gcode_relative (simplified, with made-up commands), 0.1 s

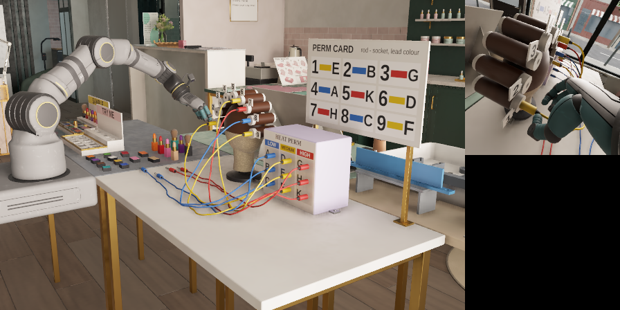R 632 120 181, 47 0 -88, -1 -100 0, 12, tips 14 22 90, 14 57 92, 6 36 62. Base. Camera -204 -1298 486, 53 81 -25, 83 -55 0

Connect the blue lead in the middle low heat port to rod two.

G91 G1 X-9.6 Y6.1 Z-3.8 A-0.4 B0.2 C3.8 S12.1
